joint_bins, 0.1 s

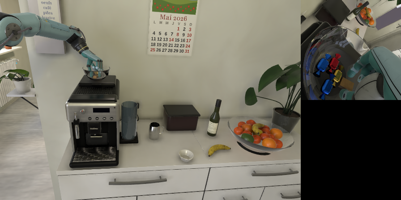R joints -59 51 11 52 -48 76 73, 617 566 396, 0 -21 -98, 100 0 0, 14, tips 15 26 125, 15 67 125, 6 44 74, -10 40 66, -21 39 60. Torso joints 847. Camera 760 -503 707, 15 91 -39, 99 -14 6

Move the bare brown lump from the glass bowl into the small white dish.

128 128 128 128 128 128 128 36 128 128 128 128 128 128 128 128 128 128 128 128 128 128 128 128
